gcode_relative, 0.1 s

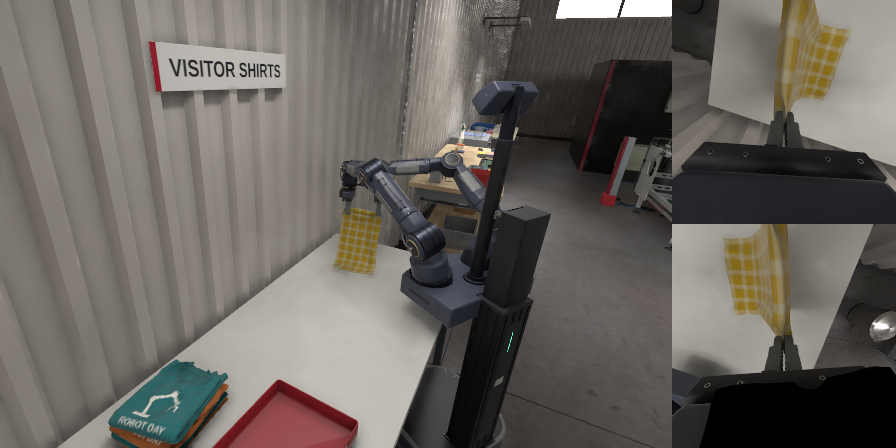R 534 54 255, 0 -1 -100, 76 -65 0, 3. L 633 169 245, 0 0 -100, -75 66 0, 3. Base. Camera -775 1093 889, 79 -48 -39, -51 -86 4

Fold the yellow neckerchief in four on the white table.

T1 G91 G1 X0.1 Y0.3 Z8.4 A0.0 B0.0 C0.0 S5.6
T2 G91 G1 X0.5 Y0.3 Z8.2 A0.0 B0.0 C0.0 S2.5
